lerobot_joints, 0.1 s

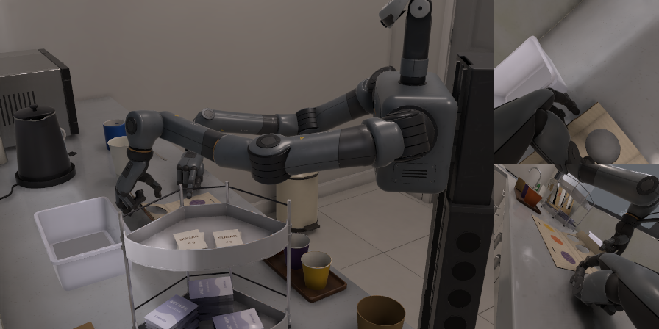R joints 48 28 -28 69 97 -72 -64, 646 -39 -14, 3 38 -92, 5 92 38, 0, tips 36 77 94, 29 110 120, 6 40 64, -13 38 59. L joints 76 33 -60 56 66 -90 74, 719 161 52, -33 -26 -91, -70 -58 41, 46, tips 17 -4 120, 28 -90 122, 6 -44 75, -13 -40 67. Torso joints 626. Base. Camera 239 1341 688, 16 -91 -39, -99 -16 -2
{"right_j1.pos": 48.0, "right_j2.pos": 28.1, "right_j3.pos": -27.5, "right_j4.pos": 68.6, "right_j5.pos": 97.2, "right_j6.pos": -71.5, "right_j7.pos": -64.1, "right_grip.pos": 0, "right_thumb_x.pos": 35.8, "right_thumb_y.pos": 77.5, "right_thumb_z.pos": 94.4, "right_index_x.pos": 29.5, "right_index_y.pos": 109.5, "right_index_z.pos": 120.5, "right_middle_x.pos": 5.6, "right_middle_y.pos": 40.4, "right_middle_z.pos": 64.5, "right_ring_x.pos": -13.0, "right_ring_y.pos": 37.8, "right_ring_z.pos": 59.2, "left_j1.pos": 75.7, "left_j2.pos": 32.9, "left_j3.pos": -59.9, "left_j4.pos": 55.6, "left_j5.pos": 65.6, "left_j6.pos": -90.0, "left_j7.pos": 74.0, "left_grip.pos": 48, "left_thumb_x.pos": 16.9, "left_thumb_y.pos": -4.0, "left_thumb_z.pos": 120.2, "left_index_x.pos": 27.5, "left_index_y.pos": -89.5, "left_index_z.pos": 121.9, "left_middle_x.pos": 5.6, "left_middle_y.pos": -43.8, "left_middle_z.pos": 75.0, "left_ring_x.pos": -13.1, "left_ring_y.pos": -40.4, "left_ring_z.pos": 66.9, "t1.pos": 626.0, "forward.pos": 0.0, "left.pos": 0.0, "turn_left.pos": 0.0}

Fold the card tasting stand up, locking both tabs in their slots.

{"right_j1.pos": 48.4, "right_j2.pos": 27.9, "right_j3.pos": -28.8, "right_j4.pos": 67.7, "right_j5.pos": 95.8, "right_j6.pos": -71.5, "right_j7.pos": -64.0, "right_grip.pos": 0, "right_thumb_x.pos": 35.8, "right_thumb_y.pos": 77.6, "right_thumb_z.pos": 94.5, "right_index_x.pos": 27.6, "right_index_y.pos": 92.6, "right_index_z.pos": 125.6, "right_middle_x.pos": 5.6, "right_middle_y.pos": 40.6, "right_middle_z.pos": 64.2, "right_ring_x.pos": -13.4, "right_ring_y.pos": 38.0, "right_ring_z.pos": 59.8, "left_j1.pos": 76.1, "left_j2.pos": 32.2, "left_j3.pos": -60.1, "left_j4.pos": 54.1, "left_j5.pos": 65.7, "left_j6.pos": -89.7, "left_j7.pos": 73.4, "left_grip.pos": 67, "left_thumb_x.pos": 16.9, "left_thumb_y.pos": 9.8, "left_thumb_z.pos": 122.3, "left_index_x.pos": 28.6, "left_index_y.pos": -102.5, "left_index_z.pos": 124.5, "left_middle_x.pos": 5.6, "left_middle_y.pos": -44.1, "left_middle_z.pos": 75.6, "left_ring_x.pos": -13.1, "left_ring_y.pos": -40.2, "left_ring_z.pos": 67.3, "t1.pos": 625.5, "forward.pos": 0.0, "left.pos": 0.0, "turn_left.pos": 0.0}
